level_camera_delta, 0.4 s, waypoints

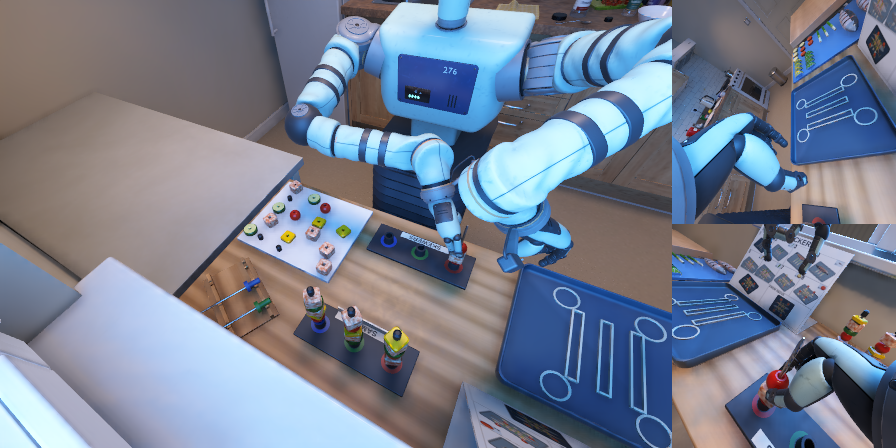R 217 551 377, 41 91 -9, -20 0 -98, 13, tips 12 22 104, 13 56 105, 6 38 53. L 266 435 261, -1 100 4, -100 0 -4, 27, tips 13 -12 105, 12 -66 106, 6 -37 62. Base. Camera 634, -6 77 64, 100 8 0

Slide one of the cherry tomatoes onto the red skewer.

R497500501500500500503t500499500i500502500m500500500 L500500500t500500500i500500500m500500499 B500500500
